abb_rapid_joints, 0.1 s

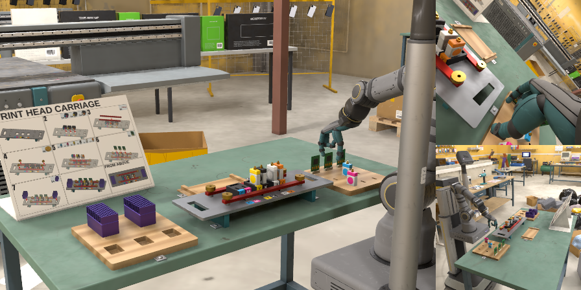R joints -14 -20 -34 128 6 35 -27, 400 -99 939, 0 1 -100, 100 2 0, 28, tips 13 11 104, 13 68 105, 5 36 62. Torso joints 430. Base. Camera -693 1029 1390, 80 -54 -26, -56 -83 -1
MoveAbsJ [-13.8,-19.8,-34.3,127.9,5.6,34.5,-26.9], vmax, fine, tool0;
g_MoveTo 28.4;
Set_thumb [12.5,10.9,104.4];
Set_index [12.9,67.7,105.4];
Set_middle [5.0,36.2,62.1];
Set_torso [430.3];
Set_base [0.0,0.0,0.0];

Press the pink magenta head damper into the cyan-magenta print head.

MoveAbsJ [-19.8,-15.7,-52.2,125.7,14.9,34.2,-46.0], vmax, fine, tool0;
g_MoveTo 28.5;
Set_thumb [12.5,10.7,104.4];
Set_index [13.0,68.3,105.4];
Set_middle [5.0,36.2,62.2];
Set_base [-0.2,0.0,0.0];
